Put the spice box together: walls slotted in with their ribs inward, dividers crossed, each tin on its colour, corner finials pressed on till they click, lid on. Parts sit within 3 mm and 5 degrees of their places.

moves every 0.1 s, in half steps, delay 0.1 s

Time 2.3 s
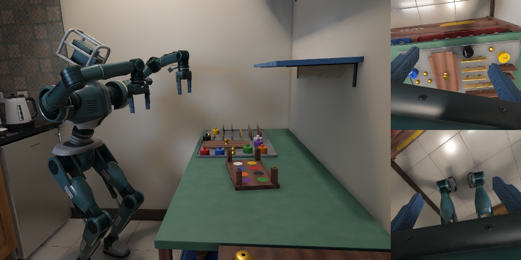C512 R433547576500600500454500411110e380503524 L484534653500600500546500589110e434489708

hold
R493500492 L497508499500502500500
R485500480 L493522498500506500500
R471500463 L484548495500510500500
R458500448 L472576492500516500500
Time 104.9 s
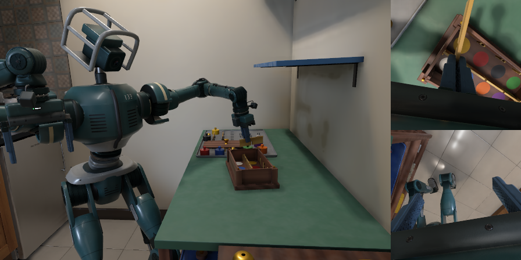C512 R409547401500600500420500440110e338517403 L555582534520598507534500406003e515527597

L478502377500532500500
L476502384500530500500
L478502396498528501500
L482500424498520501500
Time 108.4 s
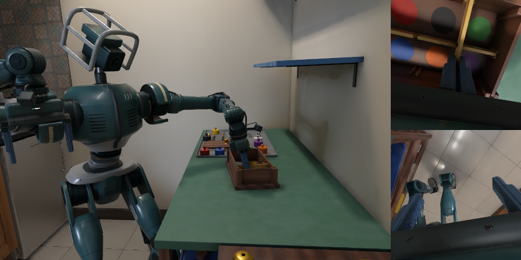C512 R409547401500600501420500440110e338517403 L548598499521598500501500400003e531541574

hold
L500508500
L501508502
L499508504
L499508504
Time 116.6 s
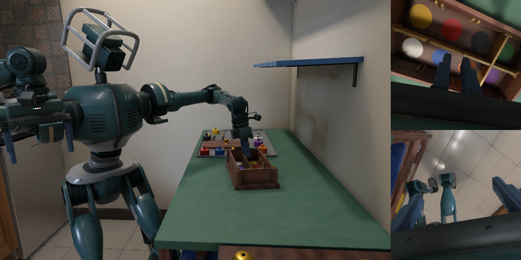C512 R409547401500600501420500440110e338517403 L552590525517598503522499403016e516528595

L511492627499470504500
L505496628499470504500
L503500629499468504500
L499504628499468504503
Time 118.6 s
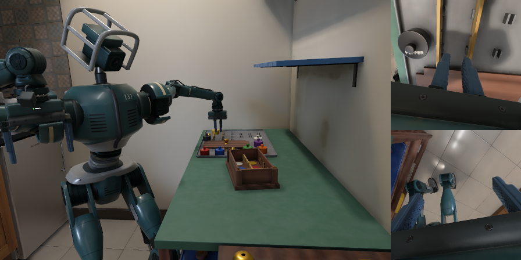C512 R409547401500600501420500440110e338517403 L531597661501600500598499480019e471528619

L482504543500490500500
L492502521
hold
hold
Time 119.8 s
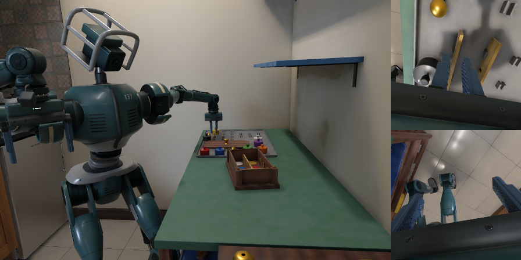C512 R409547401500600501420500440110e338517403 L527603670500600500599500488019e475534618

L500516500
L500506500
hold
L500500500498500501480
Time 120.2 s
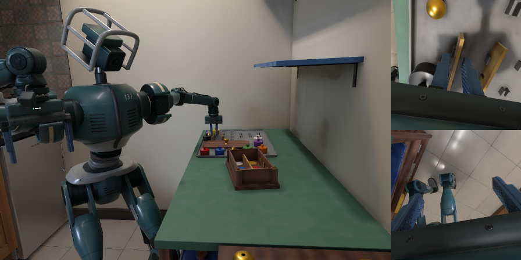C512 R409547401500600501420500440110e338517403 L527606670500600500599500487019e475536618

hold
hold
hold
hold
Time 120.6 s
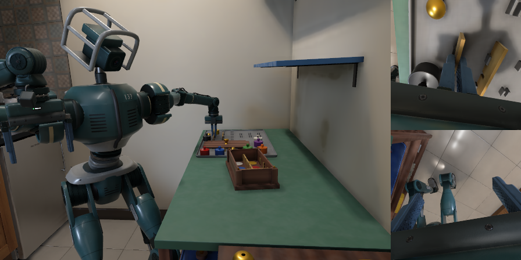C512 R409547401500600501420500440110e338517403 L527606670500600499599500487004e476536618

hold
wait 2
L500484500
L501466497
L507456481500504500500
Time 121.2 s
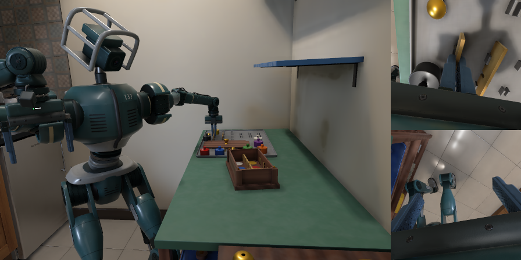C512 R409547401500600501420500440110e338517403 L527604670500600499599500487003e475534618

L515454460500510500500e478454503
L526464431500518500500e475452502
L536474403500526500500e477456499
L540482389500528500500
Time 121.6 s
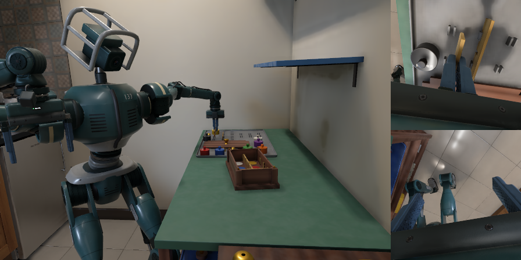C512 R409547401500600500420500440110e338517403 L532595658500600500597500477003e470524618

L539484383498530501500
L538486381498532501500
L538486381498532501500
L535486380498530501500
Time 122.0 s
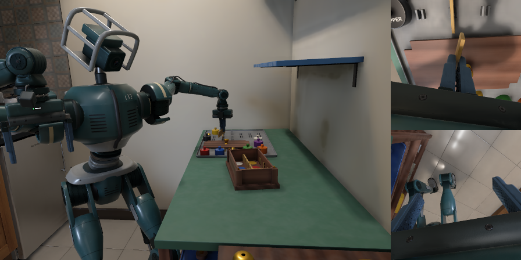C512 R409547401500600501420500440110e338517403 L541591632500600500589501455003e470518617

L533486378498530501500
L532486381497532499500
L532486381497532499500
L529486378500532500500
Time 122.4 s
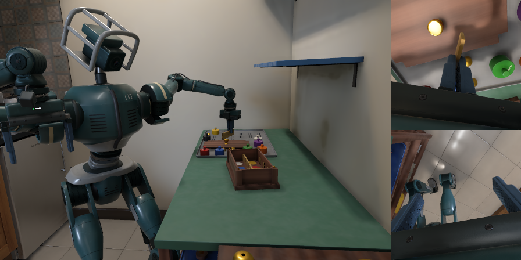C512 R409547401500600500420500440110e338517403 L548588606500600500576500435003e477516616

L527486378500532500500
L524484377498532501500
L522484378498532501500
L520486378500532500500
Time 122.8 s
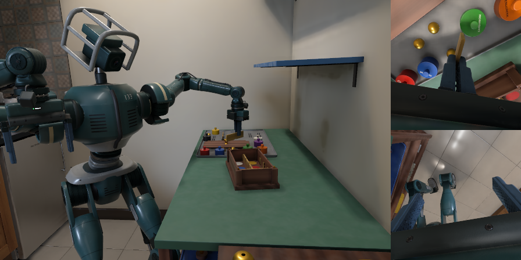C512 R409547401500600500420500440110e338517403 L554584578500600500557500418003e490516611

L518488377500532500500
L516492378498532501500
L513498376498532501500
L511502375500534500500
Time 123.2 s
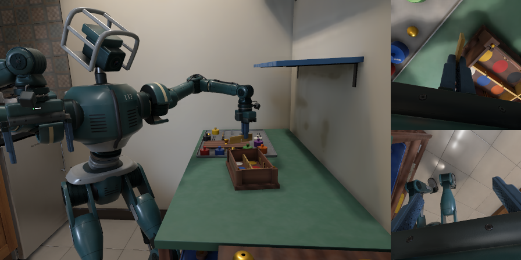C512 R409547401500600501420500440110e338517403 L558582551499600500535500406003e507522602

L509504376499534498500
L507504382497530499500
L504502394498528501500
L503502422500522500500
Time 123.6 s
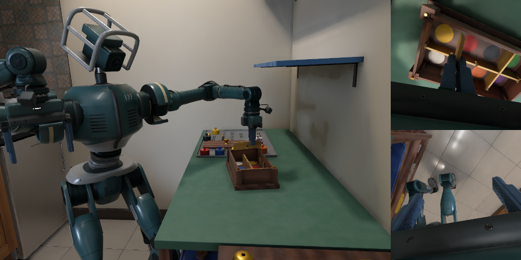C512 R409547401500600501420500440110e338517403 L559583525500600500511500401003e523533587

L501502451500514500500
L500500479
L500500494
hold
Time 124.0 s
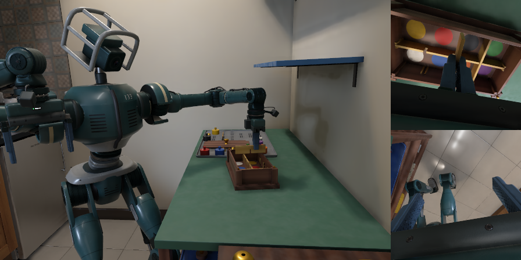C512 R409547401500600501420500440110e338517403 L560583515500600500502500400003e527536582

hold
L496510499500502500500
L491520499
L494524500
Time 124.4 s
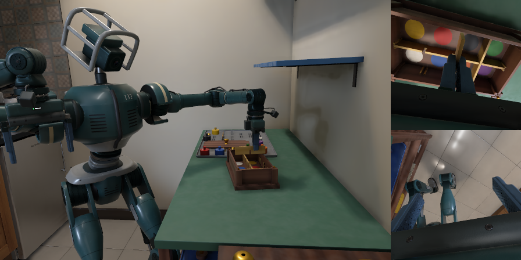C512 R409547401500600501420500440110e338517403 L559585515500600500501500400003e527536582

L498522501
L500522500
L501524502
L500528500
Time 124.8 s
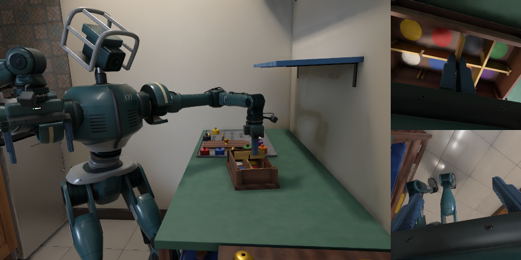C512 R409547401500600501420500440110e338517403 L559590515499600500501500400003e526536583

L500530500
L500530500
L500528500
L500524500
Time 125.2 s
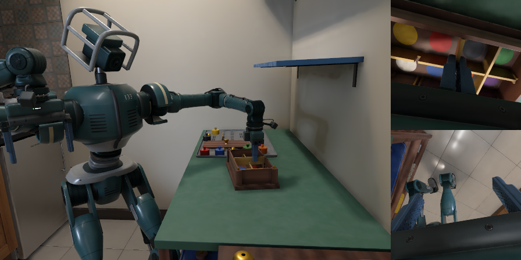C512 R409547401500600501420500440110e338517403 L559597515499600500501500400003e526537582

L500518500
hold
hold
L500500500
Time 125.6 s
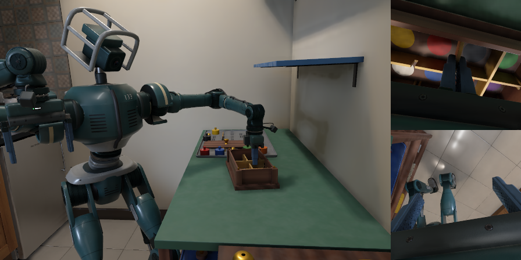C512 R409547401500600501420500440110e338517403 L559599515499600500501500400003e526537582

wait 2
L500506500
L500514500
L500516500
L500512500
L500506500
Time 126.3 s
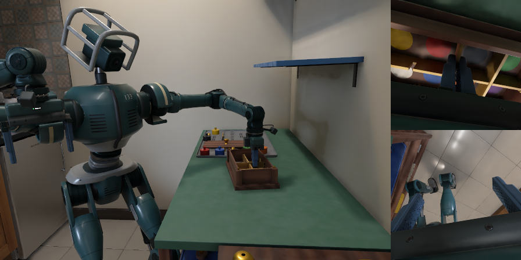C512 R409547401500600501420500440110e338517403 L559602515499600500501500400003e527538582

L500502500
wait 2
L500502500502502499510
hold
L500502500500500500500
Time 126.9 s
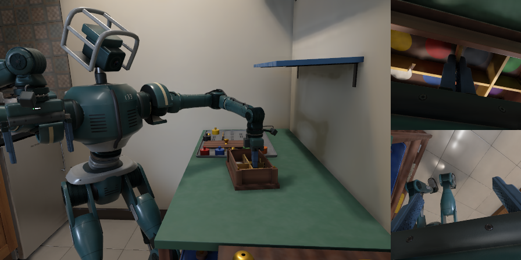C512 R409547401500600501420500440110e338517403 L559602515500600500501500400009e527538582

hold
hold
hold
L500484500
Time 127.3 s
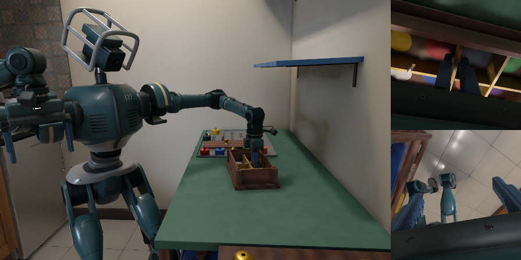C512 R409547401500600501420500440110e338517403 L559603515500600500501500400013e527538582

L501466502
L499454517500496500500
L495452537500488500500
L491462572500478500500
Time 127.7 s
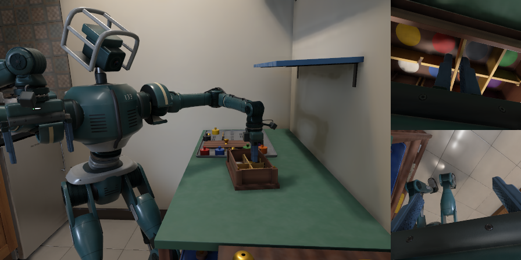C512 R409547401500600501420500440110e338517403 L558594519500600500505500400013e524534586

L488474602500470500503e443448571
L485482618500466500500
L485488620500466500500
L484494622501466502500
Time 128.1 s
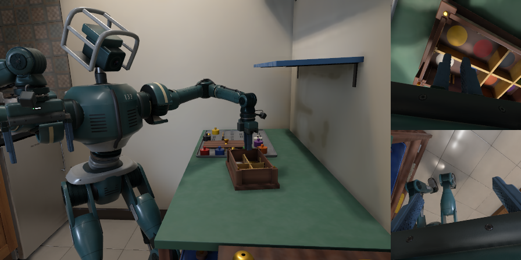C512 R409547401500600501420500440110e338517403 L555589544500600500529500404016e509522601

L484500622501466502500
L485504624500464500500e422468539
L485508624502464499503e427478534
L485510624502464499500e434482525
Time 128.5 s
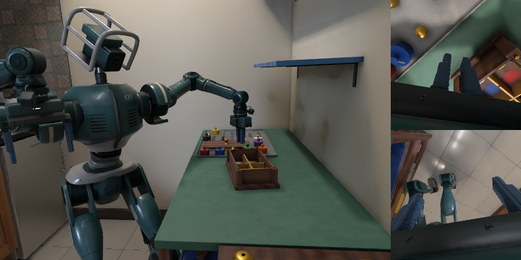C512 R409547401500600501420500440110e338517403 L551590571500600500554500416019e491514610

L487510624500466500500e438488522
L484510622500466500500
L484510622502464499500
L485510624502464499500
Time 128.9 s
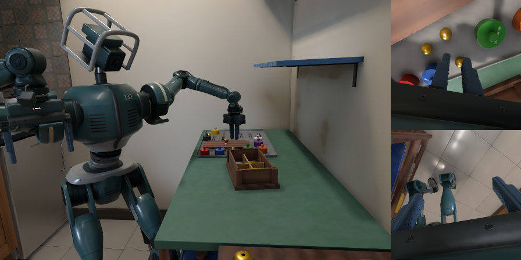C512 R409547401500600501420500440110e338517403 L548592598500600500575500434019e479512614

L484510622500466500500
L484510622502466499500
L486510622503464501500
L486510622503464501500
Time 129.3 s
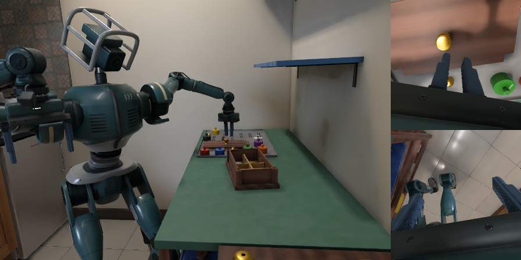C512 R409547401500600501420500440110e338517403 L544595626500600500590500457019e474515616

L485510620502466499500
L484508614502468499500
L484508603500470500500
L491506576500478500500
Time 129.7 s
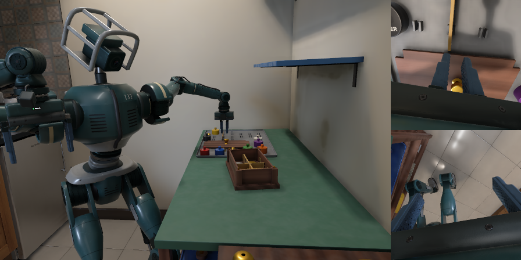C512 R409547401500600501420500440110e338517403 L541597651500600499598500481019e477522617

L496504547502486499500
L498500521
L500500506
hold
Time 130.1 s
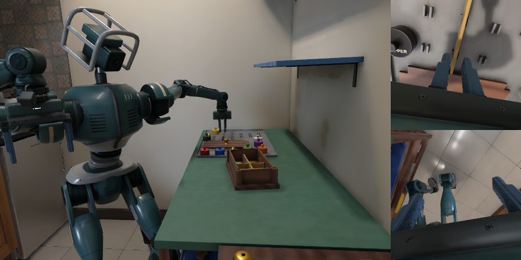C512 R409547401500600501420500440110e338517403 L540597657500600500599500487019e479525617

hold
L499508498
L499518498500498500500
L502528499
